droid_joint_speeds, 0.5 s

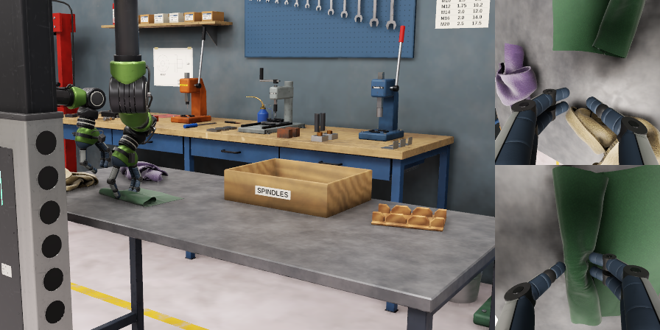R joints -41 -6 83 31 -107 48, 250 0 23, -4 0 -100, 99 -10 -4, 34, tips 0 -26 146, 12 25 147, -12 25 147. L joints -10 -27 112 2 -103 7, 301 185 82, 38 -2 -93, -93 4 -38, 25, tips 0 22 145, 12 -20 147, -12 -20 147. Torso joints 839. Base. Camera -1076 -1496 458, 79 59 -17, 60 -80 0

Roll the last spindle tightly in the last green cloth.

[-0.10, -0.31, 0.48, -0.21, 0.24, -0.01, 0.73, 0.000, 0.000, 0.000, 0.000, 0.000, 0.000, 0.000, 0.000, 0.000, -0.14, -0.14, 0.05, 0.13, 0.28, -0.05, 0.80, 0.000, 0.000, 0.000, 0.000, 0.000, 0.000, 0.000, 0.000, 0.000, 0.000, 0.000, 0.000, 0.000]
